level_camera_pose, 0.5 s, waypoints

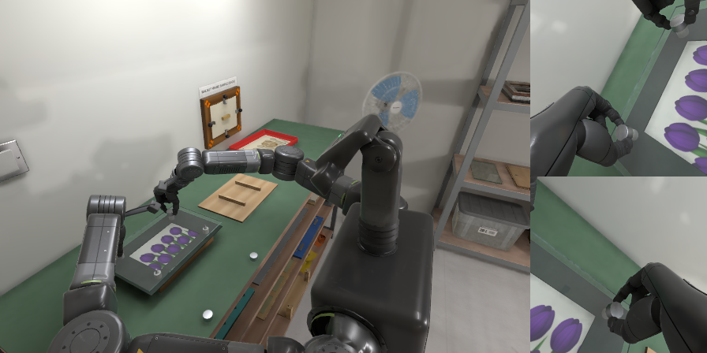R -309 577 765, 1 100 1, -91 0 42, 9, tips 11 29 124, 16 61 125, 7 44 65, -9 41 58, -21 40 53. L -402 576 590, -11 99 -6, 52 0 -85, 9, tips 17 -29 124, 16 -62 125, 6 -44 66, -10 -40 58, -21 -40 53. Base. Camera 652, 1 50 87, 100 -1 0
R423644441501600501409500542009t500500500i500500500m500500500r500500500l500500500 L399644397489599494552500415009t500500500i500500500m500500500r500500500l500500500 B500500500

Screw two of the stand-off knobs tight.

R423644441501600502409500542000t508522493i503481493m500500498l500500499 L400644398490599494552500415000t500480493i503520492m500499497r499498498l500499499
